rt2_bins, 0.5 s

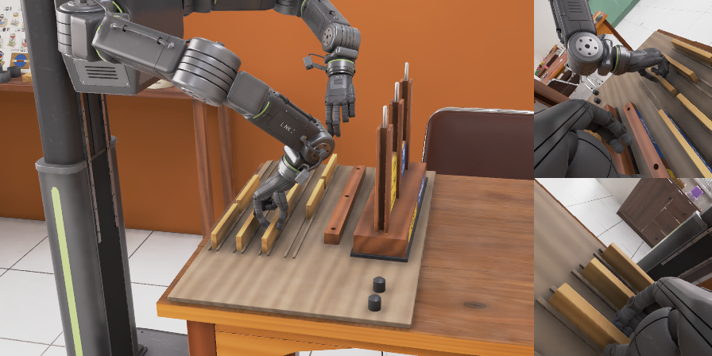R 412 -142 808, 8 0 -100, -100 -4 -8, 9, tips 13 26 105, 20 48 106, 6 47 106, -8 34 55, -18 33 50. L 495 83 945, 6 0 -100, -11 99 0, 30, tips 12 -18 105, 20 -61 105, 5 -61 105, -8 -34 55, -18 -33 50. Base. Camera 828 -1475 1479, -28 88 -38, 96 29 -3

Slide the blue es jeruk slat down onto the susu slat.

0 129 133 161 133 125 70 255 129 139 124 127 122 125 127 123 125 128 128 124 128 128 125 112 172 115 133 126 54 157 128 128 128 128 128 128 128 128 128 128 128 128 128 128 128 128 128 128
